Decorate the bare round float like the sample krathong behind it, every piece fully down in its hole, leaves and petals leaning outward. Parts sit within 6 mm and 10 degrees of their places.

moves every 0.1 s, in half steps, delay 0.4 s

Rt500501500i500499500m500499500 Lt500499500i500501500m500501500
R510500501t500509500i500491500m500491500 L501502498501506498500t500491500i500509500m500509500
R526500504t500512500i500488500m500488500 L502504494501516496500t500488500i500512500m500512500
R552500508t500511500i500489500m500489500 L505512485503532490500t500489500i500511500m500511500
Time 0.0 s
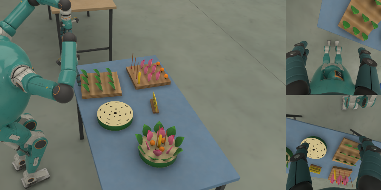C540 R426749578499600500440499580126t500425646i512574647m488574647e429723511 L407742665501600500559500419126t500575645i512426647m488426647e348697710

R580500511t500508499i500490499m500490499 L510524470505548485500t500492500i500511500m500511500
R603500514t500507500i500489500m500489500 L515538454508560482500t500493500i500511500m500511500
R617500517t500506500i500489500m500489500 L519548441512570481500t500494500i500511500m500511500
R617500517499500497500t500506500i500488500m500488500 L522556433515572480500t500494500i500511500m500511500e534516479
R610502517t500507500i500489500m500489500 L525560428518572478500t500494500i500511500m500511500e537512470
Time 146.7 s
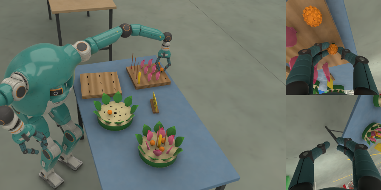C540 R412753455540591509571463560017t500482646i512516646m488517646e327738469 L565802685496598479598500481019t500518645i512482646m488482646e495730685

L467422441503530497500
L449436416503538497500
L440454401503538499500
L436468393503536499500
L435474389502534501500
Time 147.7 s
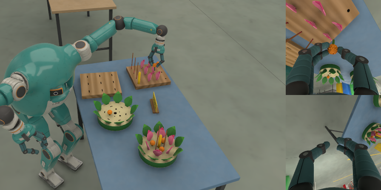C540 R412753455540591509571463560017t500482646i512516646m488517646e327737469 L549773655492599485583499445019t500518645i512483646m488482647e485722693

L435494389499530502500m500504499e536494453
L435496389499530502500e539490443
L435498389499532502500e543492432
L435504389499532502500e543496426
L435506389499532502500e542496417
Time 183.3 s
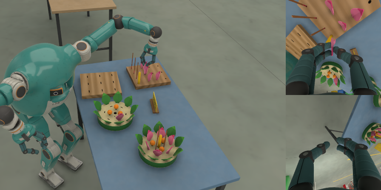C540 R412753455540591509571463560017t500482646i512516646m488517646e327737469 L532768645484599500587514452001t500507645i512489646m488489646e485720693

L436498393497548495500
L436498393497548495500
L435502395499548496500
L435504395501550496500
L436506393501552496500
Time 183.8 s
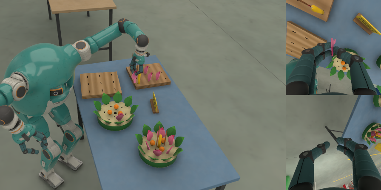C540 R412753455540591509571463560017t500482646i512516646m488517646e327737469 L515766615492600504557508418001t500507645i512489646m488489646e493722684

L436506393502552494500e532502374
L436510393504554495500e521498370
L437514396503556497500e505486369
L438522398505560497500e494492370
L441530403506562496500e483490377
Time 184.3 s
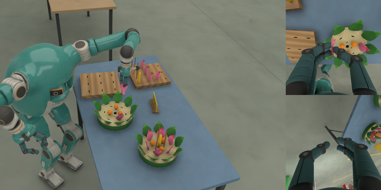C540 R412753455540591509571463560017t500482646i512516646m488517646e327737469 L499767589498600506518507402001t500507645i512489646m488489646e507724658

L453544424508558496500e482496406
L468552450507548498500e486512432
L485550476503528499500e495520465
L496540492500510500500
L500520500499502502500
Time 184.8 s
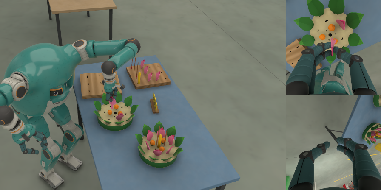C540 R412753455540591509571463560017t500482646i512516646m488517646e327737469 L482772560507599511465512407001t500507645i512489646m488489646e508722622

hold
L500500500
hold
hold
hold
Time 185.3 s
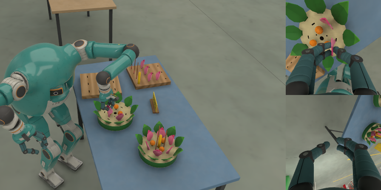C540 R412753455540591509571463560017t500482646i512516646m488517646e327737469 L478783553510599512444516419001t500507645i512489646m488489646e507725612

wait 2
L500506500
L498514499
L498518499m500507497
L501518498
L501520498
L500520500
L499512502
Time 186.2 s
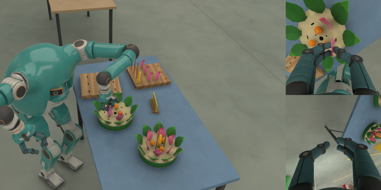C540 R412753455540591509571463560017t500482646i512516646m488517646e327737469 L478784553510599512444516419001t500507645i512489646m488489646e507726612

L500504500
hold
hold
L497504495
L494506492
